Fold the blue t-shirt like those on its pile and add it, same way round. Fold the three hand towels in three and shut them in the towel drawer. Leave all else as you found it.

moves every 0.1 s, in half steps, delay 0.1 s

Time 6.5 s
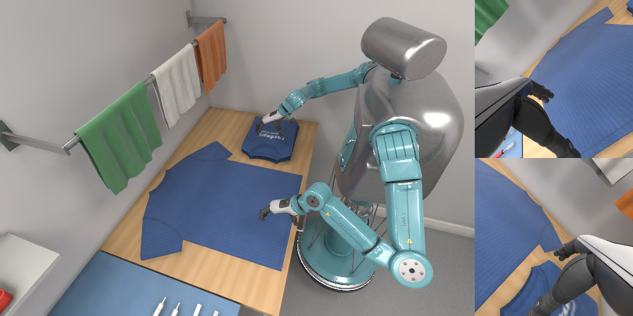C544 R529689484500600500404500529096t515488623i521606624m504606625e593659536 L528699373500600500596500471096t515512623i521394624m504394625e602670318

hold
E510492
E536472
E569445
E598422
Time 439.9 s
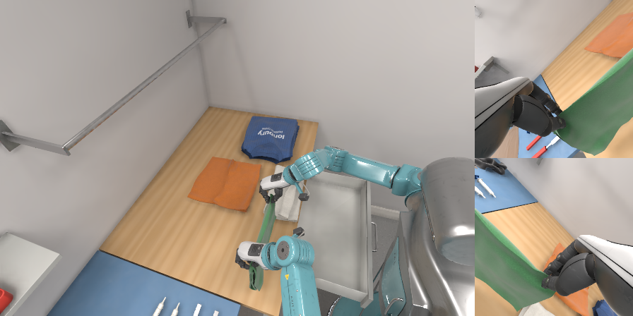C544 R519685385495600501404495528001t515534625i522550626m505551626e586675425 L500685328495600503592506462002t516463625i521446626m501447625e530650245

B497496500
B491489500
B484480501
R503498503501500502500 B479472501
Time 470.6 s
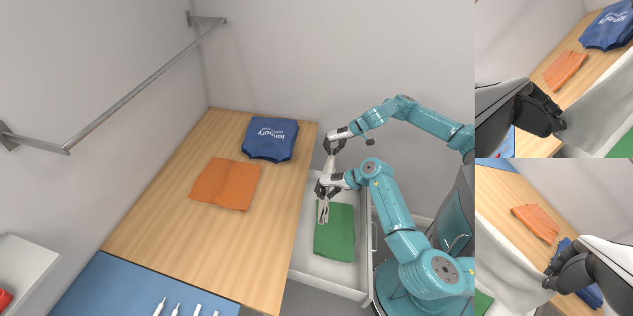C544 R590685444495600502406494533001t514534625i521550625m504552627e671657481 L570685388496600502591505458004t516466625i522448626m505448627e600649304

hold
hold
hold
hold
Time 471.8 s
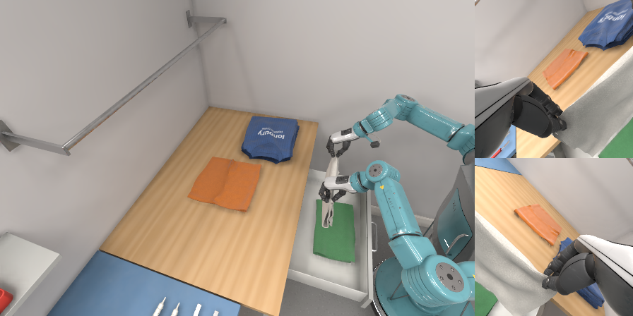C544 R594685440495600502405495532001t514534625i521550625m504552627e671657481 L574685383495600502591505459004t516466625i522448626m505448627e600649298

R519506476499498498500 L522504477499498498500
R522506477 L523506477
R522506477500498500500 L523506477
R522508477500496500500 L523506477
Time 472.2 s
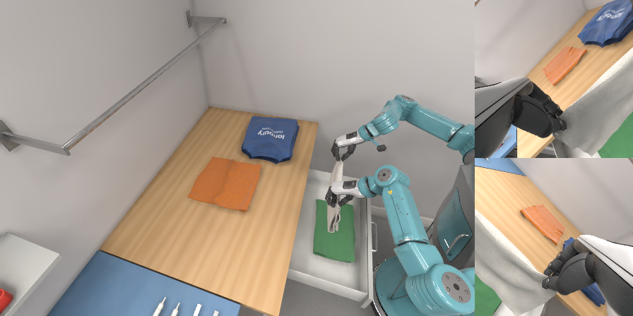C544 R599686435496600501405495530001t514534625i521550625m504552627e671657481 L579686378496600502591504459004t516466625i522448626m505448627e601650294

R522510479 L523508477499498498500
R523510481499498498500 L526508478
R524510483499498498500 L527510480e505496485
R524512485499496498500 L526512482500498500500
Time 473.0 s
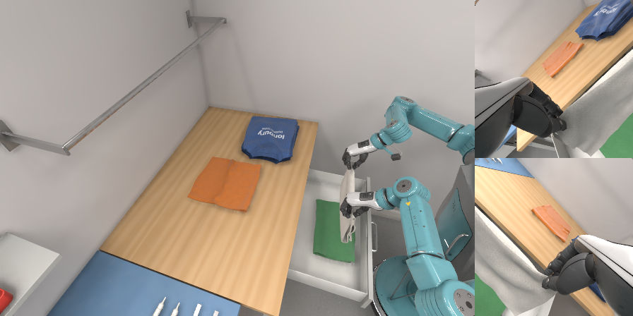C544 R609692427496600501404496527001t514534625i521550625m504552627e672660482 L590690370497600502592504461004t516466625i522448626m505448627e602651287

R527536492 L529532487
R525540493501500496500 L528538490499500498500
R521542494 L524542491499500498500
R515544495 L521544493499500496500
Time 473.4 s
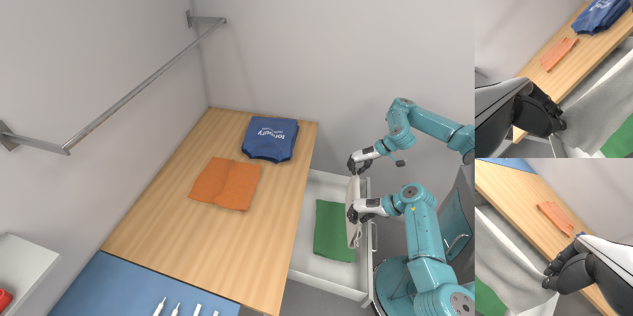C544 R615700425499600500404499527001t514534625i521550625m504552627e673664483 L597698368498600501592502461004t516466625i522448626m505448627e602655286

R509544497499500498500 L513544495
R506544500 L508544497499500498500e499516496
R504546501 L506546498
R503546501 L504548499
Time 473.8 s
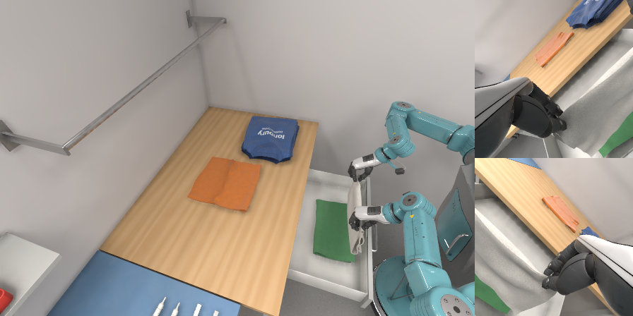C544 R617708425500600500404500527001t514534625i521550625m504552627e674668483 L599706367500600500592500461004t516467625i522448626m505448627e602658286

R500548500e505520502 L501550497
R500548500 L499550498
R499546503 L500548500
R495546504499500498500 L498548501
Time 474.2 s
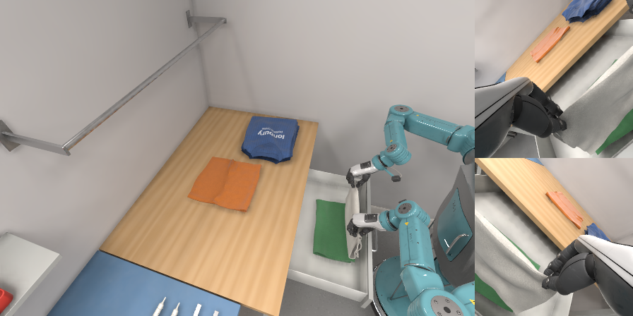C544 R617719424500600500404500527001t514534625i521550625m504552627e675674483 L600718367500600500592500461004t516467625i522449626m505448627e601665286

R489544506 L491546503499500498500
R482540509499500498500 L483544506499500496500
R472532512499498496500 L475536507499500496500
R464526513500498494500 L467528510499500496500e498504507
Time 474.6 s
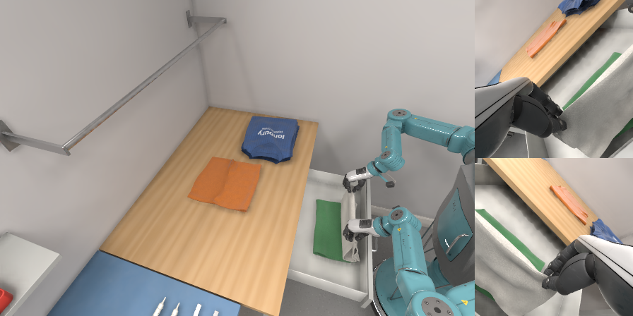C544 R614728426502600499404502527001t514534625i521550625m504552627e675678483 L598728368502600499592498461004t516467625i522449626m505448627e602671287

R464524513500500494500 L464524511498500494500
R465526515498500494500 L462524514498500494500
R467526514498500494500e488502491 L464526513498500494500
R468528512500500494500e486500490 L465528510496500495500
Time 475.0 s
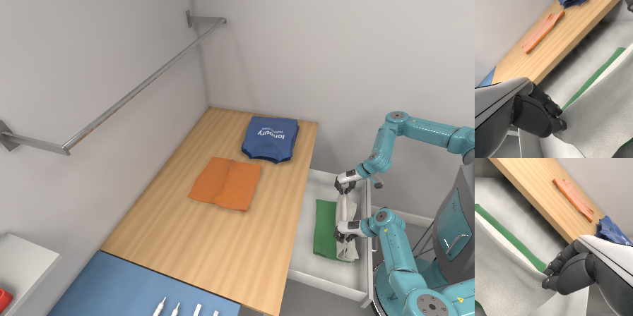C544 R608733428506600498404507527001t514534625i521550625m504551627e673680481 L591732370506600498592494461004t516467625i522449626m505448627e601671289

R470528511500500494500 L469530509498500494500
R474528511498500494500 L472530510498500494500
R476528511498500494500 L474530510498500494500
R476528511499500496500 L475528507498500494500
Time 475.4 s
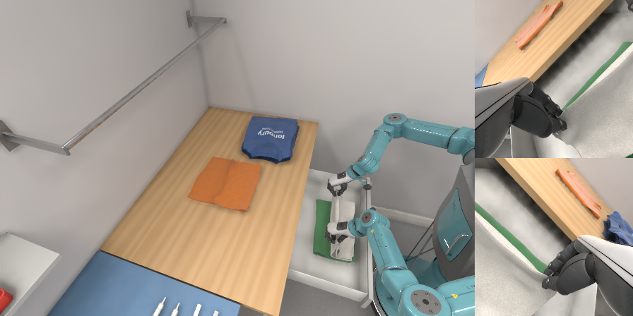C544 R602740430512599497405512527001t514534625i521550625m504551627e670681478 L585739372511599496592488462004t516467625i522449626m505448627e601674293

R477528508499500496500 L477528506499500496500
R480528509499500496500 L479528506499500496500
R482526509 L481528505499500496500
R484526508501500497500 L483526506499500496500
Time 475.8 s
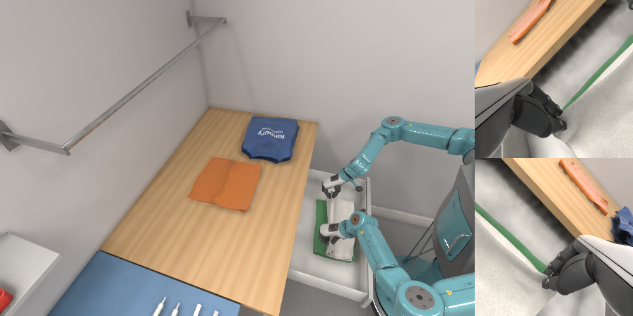C544 R597746432515599495405516527001t514534625i521550625m504551627e668684476 L580745374514599495591485462004t516467625i522449626m505448627e601677296

R486524507501500496500 L483526506499502496500
R486524507499500496500 L484524504
R487524505499500496500 L486524503497500497500e499504515
R489522504 L488524502e499502515
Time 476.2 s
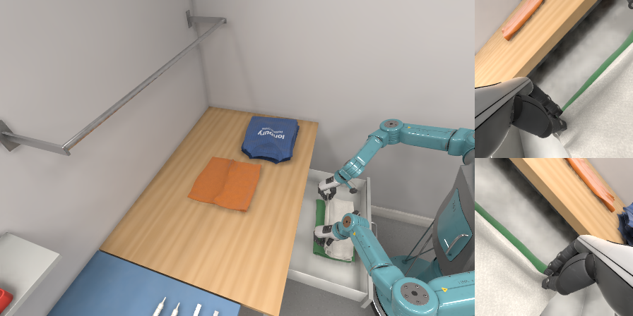C544 R595750433517598495405518527001t514534625i521550625m504551627e667685474 L578750375517598494591482461004t516467625i522449626m505448627e601679298

R491520505501500497500 L489520504499500496500
R493518505501498497500 L492518503
R495512504499498498500 L494512500
hold
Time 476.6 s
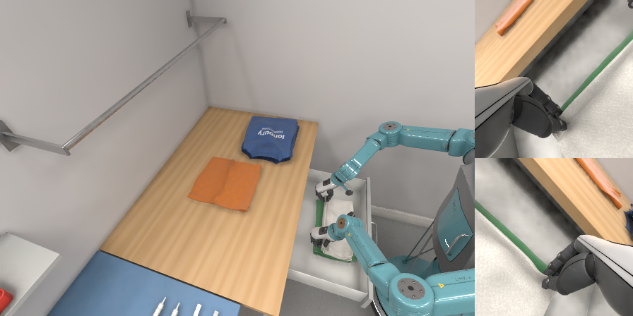C544 R593755433520598495406521526001t514534625i521550625m504551627e665687472 L576755375519598492590479462004t516467625i522449626m505448627e601680301

hold
hold
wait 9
R497500503501500502500t505537483i498482490m501489493 L496500501501500502500t503464483i497523488m500512493
R493500505502500506500t503515494i500500498m500505498 L492500503501500504500t501485494i499503497m499496497
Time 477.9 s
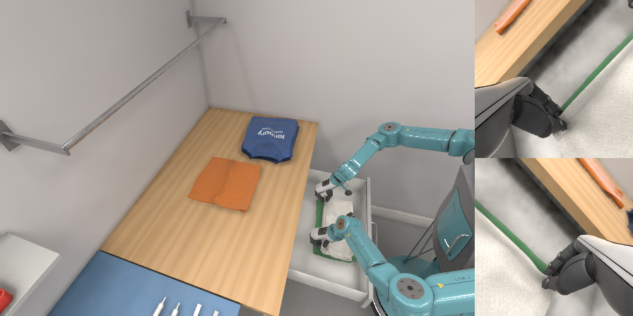C544 R593755433519598494406520526001t514534625i521550625m503551627e665687472 L575755376518598493590480462004t516467625i522449626m504448627e601680301

R491500505502500506500t501491499i500516501m501516500 L492500501502500506500t499509499i500482500m500481499
R491500503502500506500t501483499i499520500m501519499 L492498501502500506500t500517500i500477500m501477499
R491498503502500506500t500479500i499524500m501518499 L492498503502500506500t500520500i499477499m501481500
R492498501503500508500t500486500i500516499m500512499 L491498505503500508500t500513500i499486499m500490500
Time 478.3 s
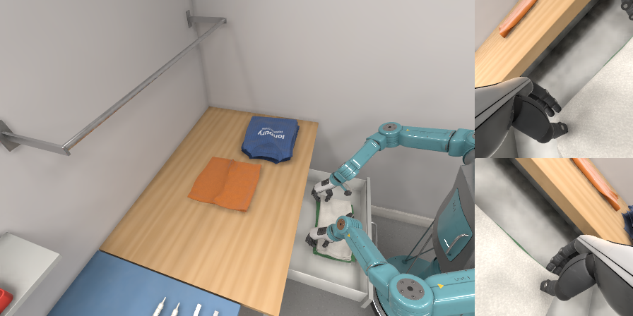C544 R591755434516599496405516527027t515525624i521567625m504568626e665687472 L574755376515599494591484462032t515476625i521431626m504429625e601681300

R492498501503500508500t500496500i500506500 L493498505503500508500t500504500i500496500m500498500
R492498503502500506500 L492498503502500506500t500499500
R492498503502500506500 L492500503502500506500
R491498503500500506500 L491498503502500506500i500501500
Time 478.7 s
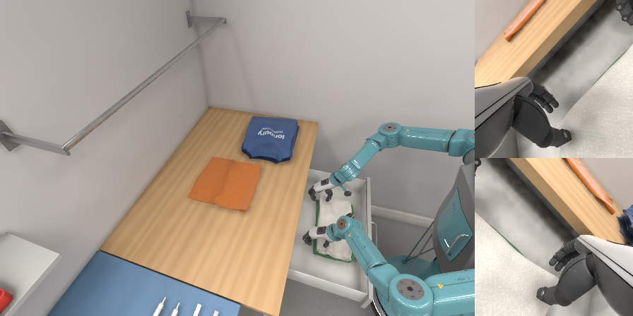C544 R589755435510599498404511527044t515517624i521577625m504576625e666688472 L571755377510599496592489462045t515483624i521423626m504424625e601681300

R492498501500500506500 L493498505504500505500
R492498503502500506500e498494501 L493498505504500505500
R492498503502500506500 L492498503502500506500
R491496503503500508500 L491496503503500508500
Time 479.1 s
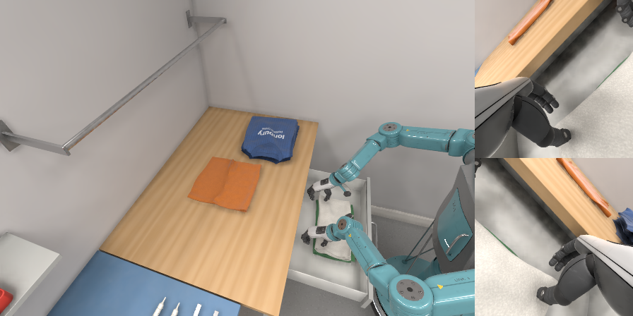C544 R587754435506600498404506527044t515517624i521576625m504576625e666687472 L569754378506600498592494461044t515483624i521424626m504424625e601682300

R491496503503500508500 L492498503503500508500
R492494501500500506500 L492496503502500506500
R496486499 L494486502
R498476501 L498472501
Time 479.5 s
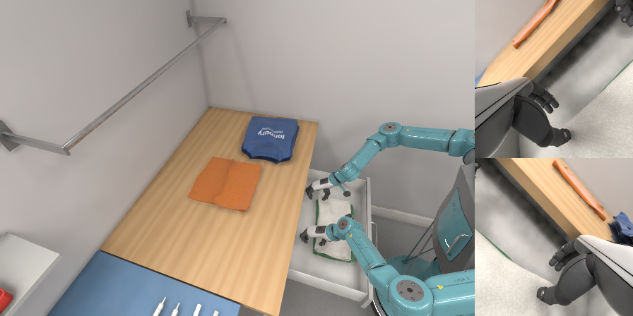C544 R585753436502600499404502527044t515517624i521576625m504577625e666687472 L568753379502600499592498461044t515483624i521424626m504424625e601681300

R500464500 L500464500
R502456499 L502458499e495474493
R504452499 L504450499e495468491
R508448497 L508448497e496470489
